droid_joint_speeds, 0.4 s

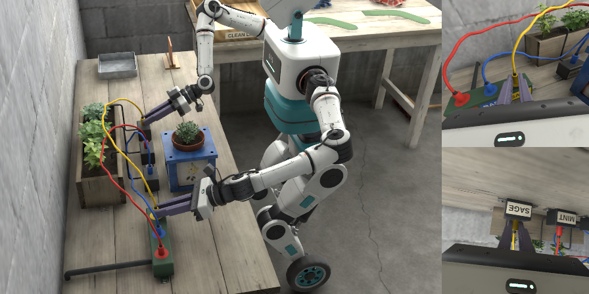R joints 116 0 -132 100 -147 61 127, 621 24 68, 91 12 -41, -13 99 1, 16. L joints 92 81 -107 78 -24 20 -68, 630 518 69, 89 -24 -39, -27 -96 0, 15. Torso joints 280. Base. Camera 690 1606 1084, -18 -79 -59, -98 21 1

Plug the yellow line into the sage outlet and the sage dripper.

[0.01, 0.01, 0.01, 0.02, -0.02, 0.03, 0.01, 1.00, 0.03, 0.02, -0.01, 0.03, -0.06, -0.01, 0.04, 1.00, -0.001, 0.000, 0.000, 0.000]
